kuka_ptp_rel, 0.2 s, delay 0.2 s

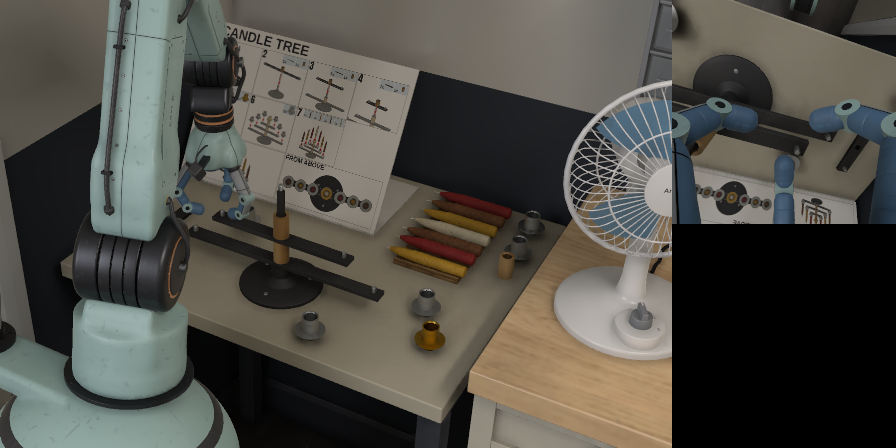R joints -19 1 131 -7 40 -52, 289 98 146, -3 -4 -100, 23 97 -4, 47, tips 0 -32 133, 27 15 133, -27 16 132. Torso joints 222. Base. Camera -848 -716 1039, 74 39 -55, 48 -88 2

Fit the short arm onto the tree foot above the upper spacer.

PTP_REL {A1 -4.18, A2 5.63, A3 -5.35, A4 -0.81, A5 -0.58, A6 1.73}
GRIP(47.4)
